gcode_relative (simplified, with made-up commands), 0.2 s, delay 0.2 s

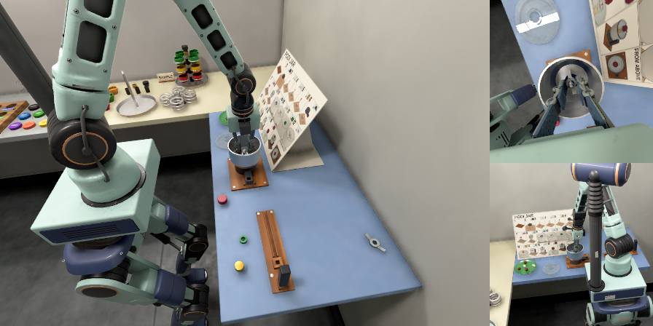R 375 192 893, 0 13 -99, 100 1 0, 24. Base. Camera 320 -415 1435, 6 71 -70, 99 -14 -5

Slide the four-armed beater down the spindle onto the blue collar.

G91 G1 X0.1 Y-0.1 Z-1.7 A0.0 B0.0 C0.0 S33.9
